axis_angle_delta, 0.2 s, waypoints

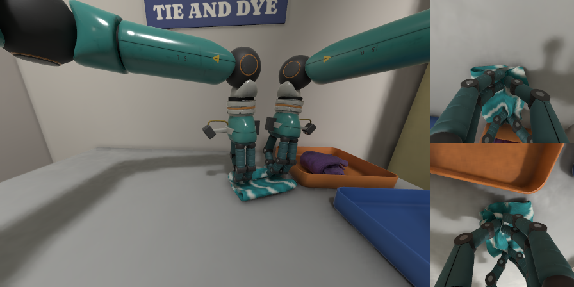R 550 -108 31, -7 12 -99, -96 -28 4, 0, tips 0 -11 145, 12 7 146, -12 4 147. L 509 -18 30, 1 -3 -100, 96 28 0, 0, tips 0 11 146, 12 -3 146, -12 -2 147. Base. Head 6 17. Camera 195 9 208, 95 10 -29, 10 -99 0

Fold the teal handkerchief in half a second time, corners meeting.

right position: 0.0 0.0 0.5; rotation: -0.18 0.97 -0.16 0.2; thumb: 0.0 1.2 -0.6; index: 0.0 -0.8 -0.4; middle: 0.0 -1.2 -0.5
left position: 0.0 0.0 0.5; rotation: -0.43 0.60 0.68 0.6; thumb: 0.0 -1.4 -0.6; index: 0.0 0.9 -0.4; middle: 0.0 1.1 -0.5
base: -0.1 0.0 0.0
